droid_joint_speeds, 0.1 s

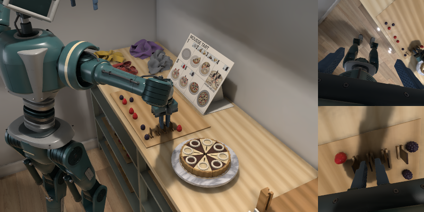R joints 88 99 -118 119 -105 65 -28, 268 -453 49, -1 -1 -100, -78 63 0, 18. L joints 150 5 -109 75 -30 98 -117, 352 -18 520, 0 0 -100, 0 -100 0, 110. Torso joints 487. Base. Camera -751 -914 928, 74 36 -57, 43 -90 0

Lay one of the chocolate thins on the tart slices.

[0.00, 0.00, 0.01, 0.00, 0.01, 0.01, 0.00, 0.88, 0.00, 0.00, 0.00, 0.00, 0.00, 0.00, 0.00, 0.00, 0.000, 0.000, 0.000, 0.00]
